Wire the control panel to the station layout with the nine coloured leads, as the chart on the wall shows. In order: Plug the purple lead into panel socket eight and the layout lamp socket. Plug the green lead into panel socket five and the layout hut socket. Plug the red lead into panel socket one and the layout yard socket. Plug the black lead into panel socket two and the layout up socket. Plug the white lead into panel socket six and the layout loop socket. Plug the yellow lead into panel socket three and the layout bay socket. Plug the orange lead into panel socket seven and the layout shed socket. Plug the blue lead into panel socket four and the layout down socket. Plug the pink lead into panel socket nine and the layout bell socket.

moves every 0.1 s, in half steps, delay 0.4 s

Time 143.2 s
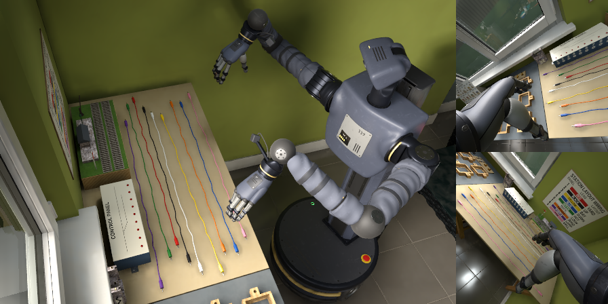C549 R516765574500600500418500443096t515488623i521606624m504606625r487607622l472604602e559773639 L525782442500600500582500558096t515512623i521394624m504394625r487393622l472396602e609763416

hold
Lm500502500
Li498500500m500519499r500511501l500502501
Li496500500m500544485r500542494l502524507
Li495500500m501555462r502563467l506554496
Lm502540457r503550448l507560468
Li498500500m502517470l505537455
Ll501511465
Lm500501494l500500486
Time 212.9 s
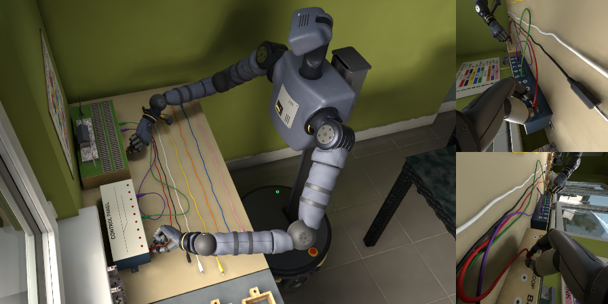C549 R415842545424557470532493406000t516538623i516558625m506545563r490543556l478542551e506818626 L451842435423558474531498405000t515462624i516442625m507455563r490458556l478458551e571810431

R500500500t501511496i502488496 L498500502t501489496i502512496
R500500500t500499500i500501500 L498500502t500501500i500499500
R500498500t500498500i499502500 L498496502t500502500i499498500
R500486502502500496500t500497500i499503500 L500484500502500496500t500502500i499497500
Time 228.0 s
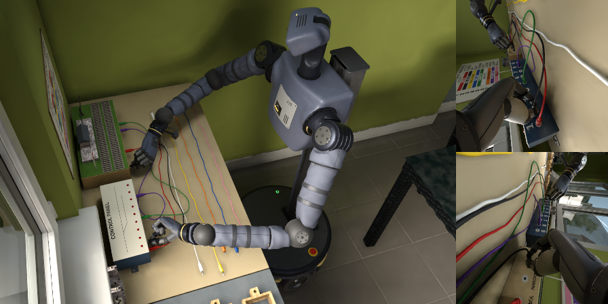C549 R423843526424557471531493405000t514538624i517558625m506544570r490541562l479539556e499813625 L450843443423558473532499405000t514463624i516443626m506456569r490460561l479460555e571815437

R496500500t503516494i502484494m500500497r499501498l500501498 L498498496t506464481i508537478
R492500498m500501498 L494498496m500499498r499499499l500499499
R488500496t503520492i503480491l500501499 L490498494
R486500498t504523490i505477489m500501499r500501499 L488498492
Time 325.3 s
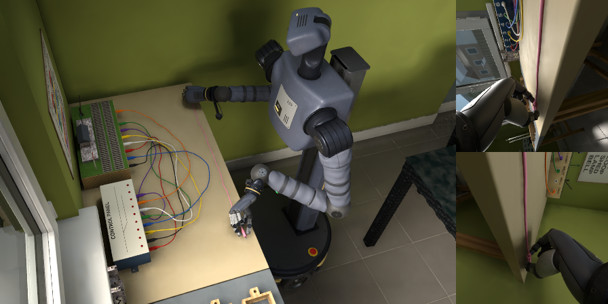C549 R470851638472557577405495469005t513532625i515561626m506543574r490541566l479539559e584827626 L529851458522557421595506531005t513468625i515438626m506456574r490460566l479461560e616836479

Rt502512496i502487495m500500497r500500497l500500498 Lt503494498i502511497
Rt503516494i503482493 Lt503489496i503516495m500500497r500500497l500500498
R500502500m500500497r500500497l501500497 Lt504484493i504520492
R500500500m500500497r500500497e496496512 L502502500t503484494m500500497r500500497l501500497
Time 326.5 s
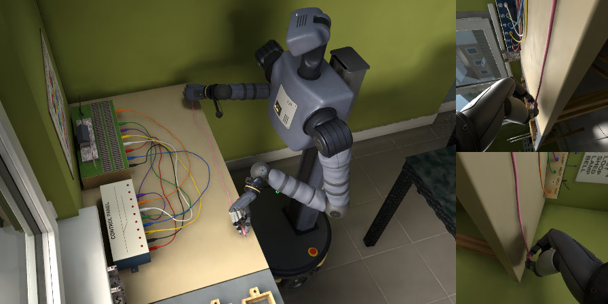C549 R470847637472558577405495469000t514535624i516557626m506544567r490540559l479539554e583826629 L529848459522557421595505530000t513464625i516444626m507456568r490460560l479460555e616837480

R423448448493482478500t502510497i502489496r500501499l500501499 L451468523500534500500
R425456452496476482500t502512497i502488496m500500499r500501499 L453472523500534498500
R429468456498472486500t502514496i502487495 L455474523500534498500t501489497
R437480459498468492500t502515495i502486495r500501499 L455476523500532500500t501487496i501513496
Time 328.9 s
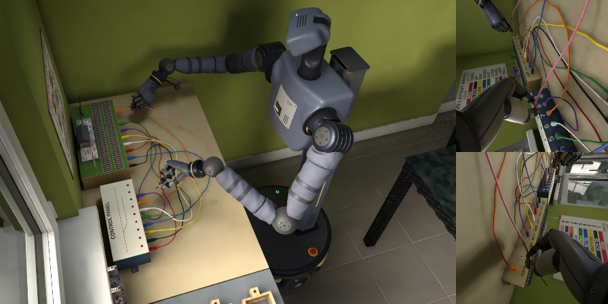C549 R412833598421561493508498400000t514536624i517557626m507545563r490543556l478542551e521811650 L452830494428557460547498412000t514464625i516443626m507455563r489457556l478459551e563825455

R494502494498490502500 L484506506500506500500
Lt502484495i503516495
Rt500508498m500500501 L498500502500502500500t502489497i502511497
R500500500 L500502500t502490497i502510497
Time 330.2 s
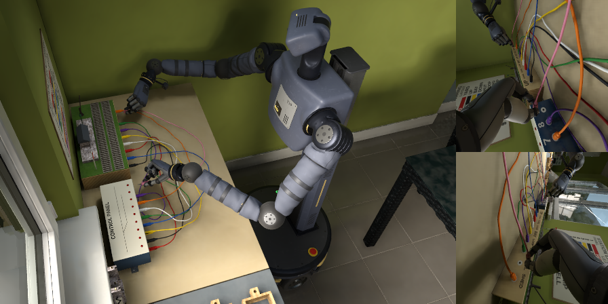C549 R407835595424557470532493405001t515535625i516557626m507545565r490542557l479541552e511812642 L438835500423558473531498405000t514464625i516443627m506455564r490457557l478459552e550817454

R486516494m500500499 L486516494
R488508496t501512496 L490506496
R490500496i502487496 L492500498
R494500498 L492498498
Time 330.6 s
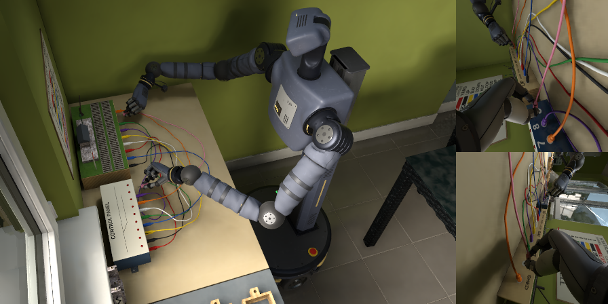C549 R405840594424557470532493405000t515536625i516557626m507545564r490543557l478541551e509813639 L436840500423558473531498405000t514464625i516443627m507455564r490457557l478459551e550817455

R494498498 L494500498
R494498498 L496498498
L496498496
R498500498t502514495i503485494 L498500496
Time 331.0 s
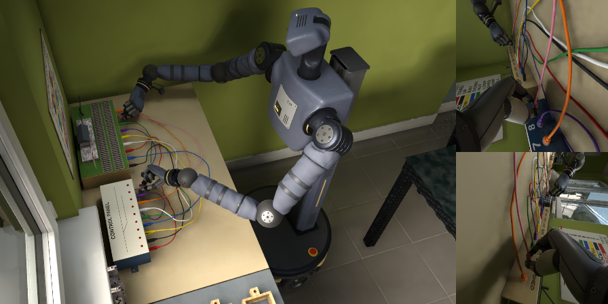C549 R402842593424557470532493405000t514536624i516557626m507545563r490543556l478541551e506813636 L434842499423558473531498405000t514464625i516443627m507455563r490457556l478459551e548816456

Rt502516494i503482493 Lt502483495i502517494l500499500
Rt502519493i503480492 Lt503481493i503519492
Rt503522492i503479491 Lt503478492i504522491
Rt504526489i505475488 Lt504475490i505525489
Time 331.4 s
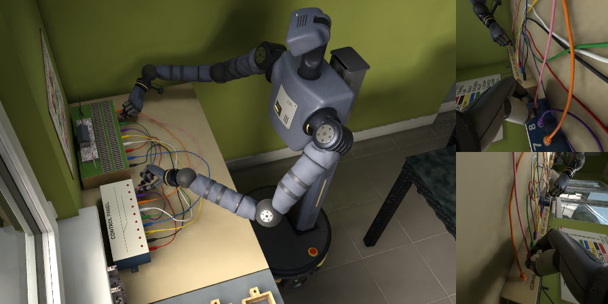C549 R401842593424557470532493405000t514536624i516557626m507545563r490543556l478541551e505813635 L433842499423558473531498405000t514464624i516443627m507455563r490457556l478459551e548816456

R494500498t504528487i505472486 L494500496t503481493i503518493
R492500498 L492500496t503478492i504521492
R490500496i505472486 L490500494t503476490i504524490
R488502496t504527488 L490502492t504473489i505527488
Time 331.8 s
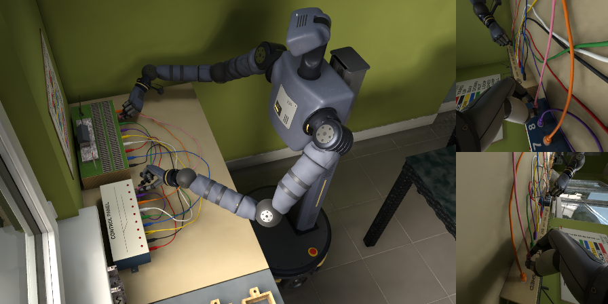C549 R401842593424557470532493405000t514536624i516557626m507545563r490543556l478541551e506813635 L433842499423558473531498405000t514464625i516443626m507455563r490457556l478458551e548816456

R488502496 L490502492t504471487i506530486
Rt503520492i503479491 Lt503478492i503523491
R498500500t501506498i501494498 L498500498t501494498i501507498
R502500500t500499500i499501500 L500500500t500501500i500499500
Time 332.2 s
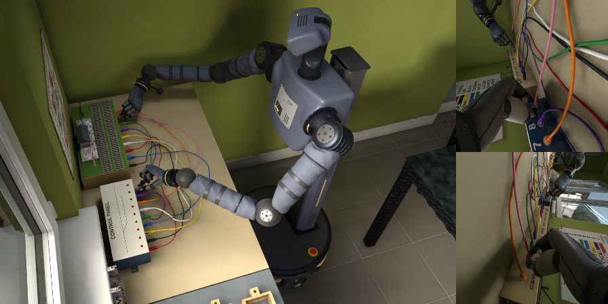C549 R401842593424557470532493405000t513537624i517557626m507545563r490543556l478541551e505812635 L432842498423558474531498405000t514463625i516443627m507455563r490457556l478458551e547815456

Rt500497500i497502500 Lt500503500i500498500
R502500500t500497500i499503499 Lt500503500i500497500
R502502502t500496500i499504499m500500501 L502504500t501504500i500496499m500500501
R502504502t502504501i499498500m499499511r500497510l500498508 L502506502t501494500i500506499m500501511r500503510l501503509
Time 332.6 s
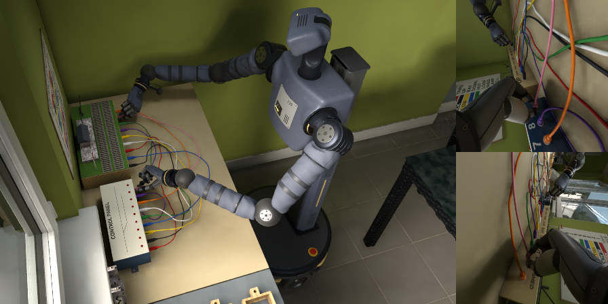C549 R400842593423557470532493405000t513537624i518558626m507545563r490543556l478541551e504812635 L432842498423558473531498405000t514464625i516442627m507455563r490457556l478458551e547815456

Rt502504501i499500500 Lt501494500i500505499
Rt502505500i499500499 Lt501493500i500503499
Rt501502499i500496499 Lt501493498i501510497r500500502l501500501
Rt501512496i502485496m500500499r500500499l501500499 Lt502482493i503521492m500500498r500499498l501500498
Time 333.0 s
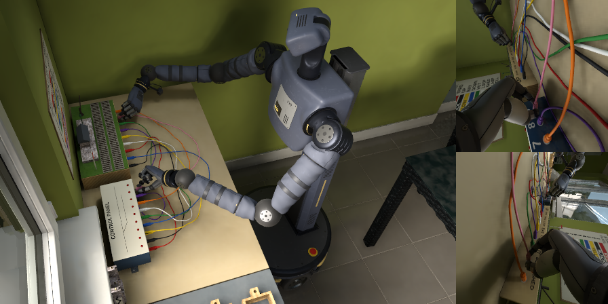C549 R400842593423557470532493405005t513533624i517561625m507545563r490543556l478541551e505812635 L432842498423558473532498405005t514467625i516439627m507455563r490457556l478458551e547815456

Rt503522491i505475491m500500497r500500497l501500497 Lt503474488i505530486m500500497r500500497
Rt504528487i506471486 Lt504471486i506530485m500500497r500500497l501500497
Ri505473487m500500497r500500497l501500498 Li506531485m500500497r500500497
Rm500500497r500500497l500500498 Lm500500497r500500497l501500497
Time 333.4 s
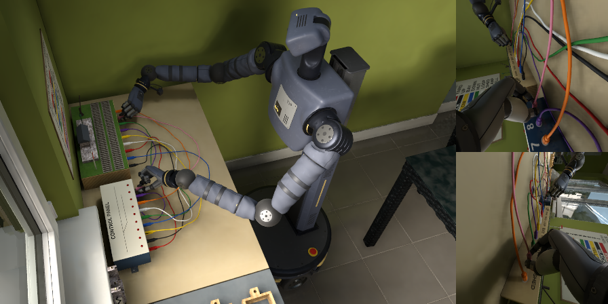C549 R400843593423557470532493405001t514536625i515561625m506544574r490540566l478539559e505813635 L432843498423558473532498405000t515464625i516441626m507456574r490460566l478461560e547816456

Ri505473487m500500497r500500497l500500498 Lt504472487m500500497r500500497
Rt504527488m500500497r500500497l500500498 Lm500500497r500500497l500500498
Rm500500497r500500497l500501498 Lm500500497r500499497l500500498
hold
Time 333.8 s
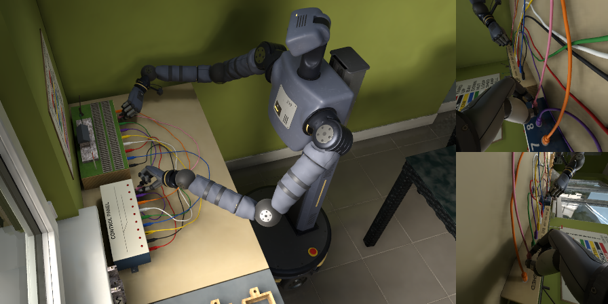C549 R400843593424557470532493405000t514537624i516558625m506544571r490540563l479539556e505813635 L432843498423558473531498405000t514463624i516443626m507456570r490460562l479461556e547816456

Rm500500497r500501498l500501498 Lm500500497r500499498l500499498
R504498498 L502500498
hold
R502500500m500501498r499501499l500501499 Lm500499499r500499499l500499499
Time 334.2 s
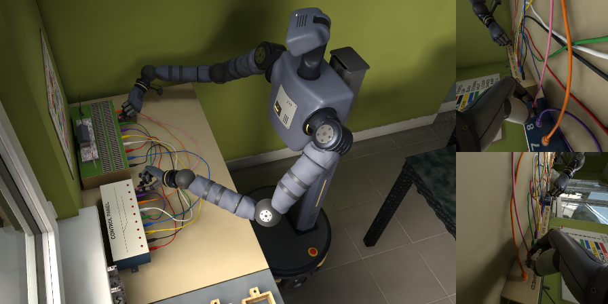C549 R400843593423557470531493405000t514538624i517558626m506544566r491540559l479540553e505813635 L432843498423558473531498405000t514463624i516443626m507456566r490460558l479461553e547816456

hold
hold
R500498500t505527488r500501499 L498498498t506472487r499498499l500499500
R496498500t506533483i506467481 L496498496t507465482i507536479
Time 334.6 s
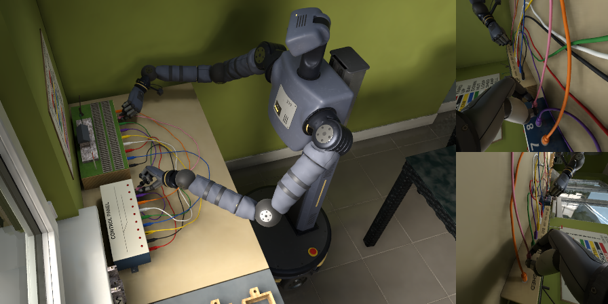C549 R400843593423557471531493405000t514538624i517558626m506544564r491541557l478541552e505813635 L432843498423558473531498405000t513463624i516443626m507456563r490459557l479460552e547816456

R492498498t506535482i506465480r500502499 L492498494t507464481i508538478
R490500496i507465480 L490500494
R486502498t506535481 L488500490t507464481
R482502498 L486502486
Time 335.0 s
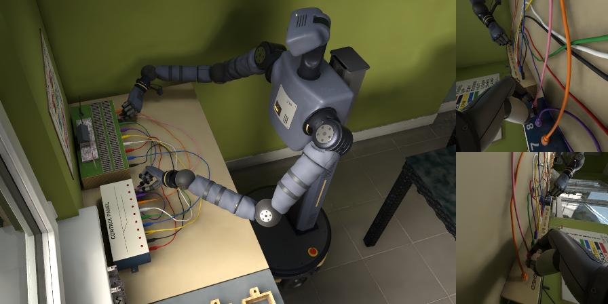C549 R400843593424557470531493405000t514538624i517558626m506545563r490542556l478542551e505813635 L432843498423558473531498405000t514463624i516443626m507455563r490457556l478458551e547815456

R482502496 L484502486
R482502494 L484502488
R480502496 L482502486
R480500498 L482500484
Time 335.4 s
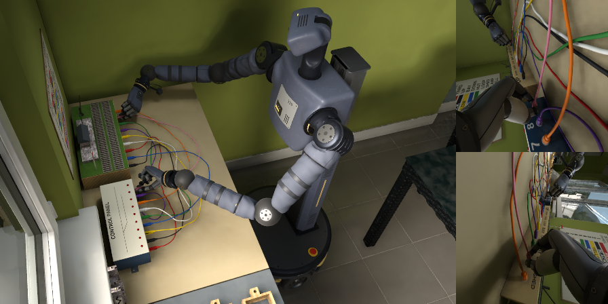C549 R400843593424557470532493405000t514538624i516558625m506545563r490543556l478542551e504812634 L431842498423558474531498405000t514462624i516443626m507455563r489457556l478458551e546815456

R480500496 L482500486
R480502494
L482502488
hold
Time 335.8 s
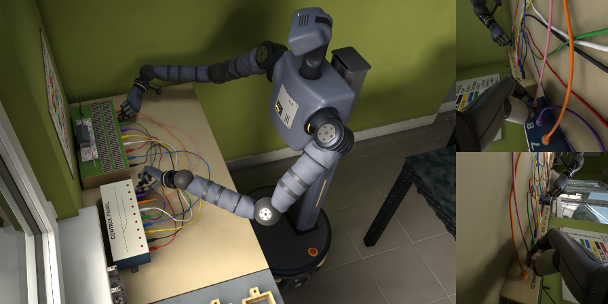C549 R399842593424558470532493406000t515538624i516558625m506545563r490543556l478542551e502812633 L431842498423558474531498405000t515462624i516443626m507455563r489457556l478458551e546814456

hold
R494500496t503527488i505472487 L494502494t504472487i506530485
R502498496t501510497i502490497 L498500498t501490497i501511497
R502498496t500499500i500501500 L498500498t500501500i500499500
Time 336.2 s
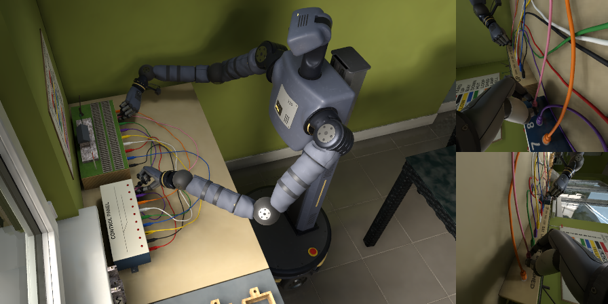C549 R398842592424558470532493406000t515538624i516558625m506545563r490543556l478542551e502811632 L430842497423558474531498405000t515462624i516443626m507455563r489457556l478458551e545814456

R502496498t500499500i499502500 L498498498t500502500i500498500
R502486498t500498499i499503499 L502486498t500503500i500497500
R506474500t500498499i499504499 L508468500t500504500i500497500
R514452502500502498500t500495500m500499505r500498504l500498504 L520444494502498498500t500505500i499495499m500502503r500502504l501502503
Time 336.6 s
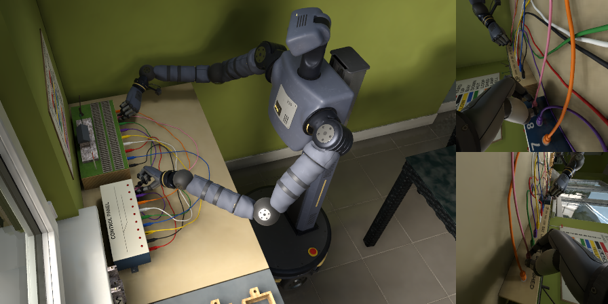C549 R399842592424557471532493405000t515537624i517558626m506545563r490543556l478542551e503812633 L430842498423558474531498405000t514463624i516442627m507455563r489457556l478458551e546814456

R522434501502504496500t500496501i500502501m500499504r500499503l500499503 L532428481502494494500i500497499m500501503r500501503l500501503
R532426491506508490500i500501501m500499507r500498506l501498505 L541428459504490488500m500501507r500502506l501502505
R540428479510512482500l500500503 L549436439508486484500l500501503
R541438471509516478500m500501504r500500504l500500503e503460542 L552446427512484480500t501500500i500501500r500500504
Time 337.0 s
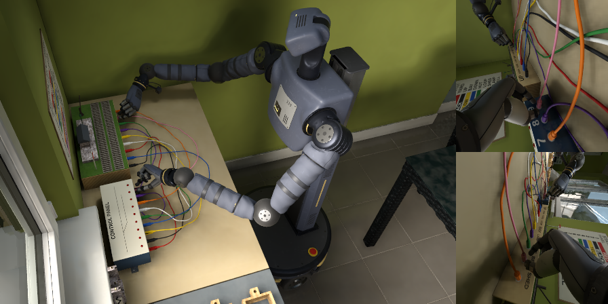C549 R400836592424558471531493405006t515533624i515562625m506545564r490543557l478541552e504811636 L432836497423558473532499405007t514468624i516438626m507455564r490457557l478459552e546814454

R539448469509518478500m500500502r500500502l500500502 L554454423511482478500m500500502r500500502l500500502
R537454471509518478500m500500502r500500502 L552456421512482480500m499500502r500500502e527480457
R535456473507518478500m500500502r500500502l501500501 L550458423512484480500m499500502r500500502l501500502
R529464477506514480500m500500502r500500502l501500501 L544466433512486482500m500500502
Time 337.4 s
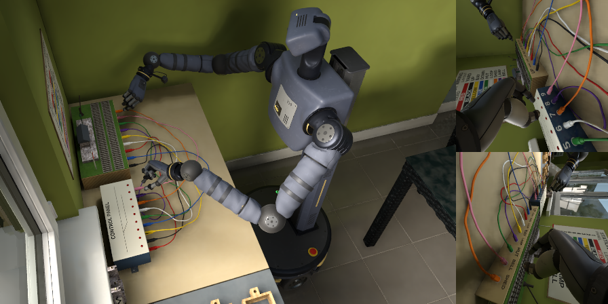C549 R407823590428566479524495403008t515530625i516564626m506544570r490541562l478540556e507807643 L441823487431566470539499408009t514470624i516436626m507457570r490459562l478461556e549811447

R522474483504510486500m500500502 L535472447510488486500m500500502r500501501l501500501
R512486490502506490500r500499501l500499501 L521484465506492490500m500500502
R506492496500504494500 L512490482502494494500r500501501l500500501
R502496498 L506496492
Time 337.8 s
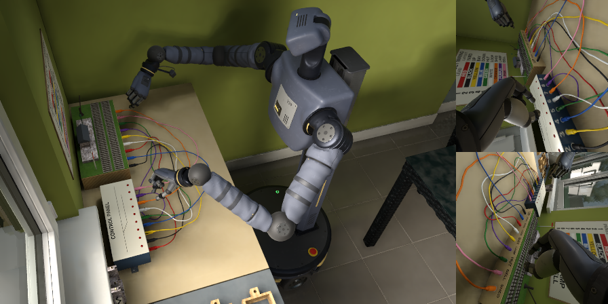C549 R416813583439579494509500400008t515530625i516564626m506544573r490541565l479540558e504798648 L454813469447579469551500414008t515470624i516437626m506457572r490459565l478461559e556805435

hold
hold
L500500498
hold
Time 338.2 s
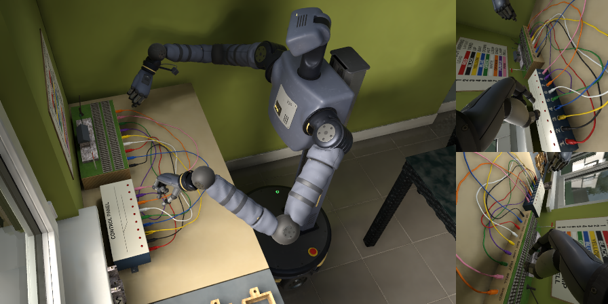C549 R418811582443582497506500400008t515530625i516564626m506544574r490540566l478539559e503797648 L457811464452582468555500417008t515470624i516437626m506457574r490460566l478461560e558803432

hold
hold
hold
hold
L500500502
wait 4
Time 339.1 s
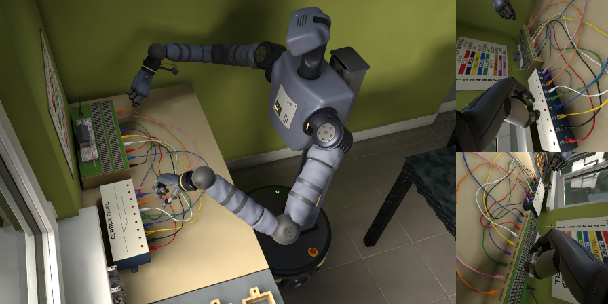C549 R418811582443582497506500400008t515530625i516564626m506544574r490540566l478539559e503797648 L457811464452582468555500417008t515470624i516437626m506457574r490460566l478461560e558803432

hold
hold
hold
hold
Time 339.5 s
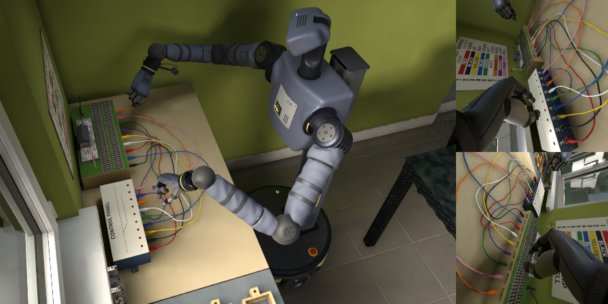C549 R418811582443582497506500400008t515530625i516564626m506544574r490540566l478539559e503797648 L457811464452582468555500417008t515470624i516437626m506457574r490460566l478461560e558803432

hold
hold
hold
hold
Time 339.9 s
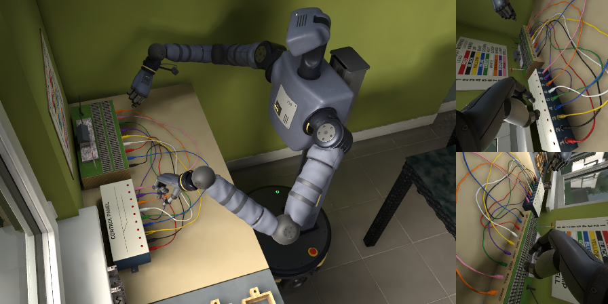C549 R418811582443582497506500400008t515530625i516564626m506544574r490540566l478539559e503797648 L457811464452582468555500417008t515470624i516437626m506457574r490460566l478461560e558803432

done
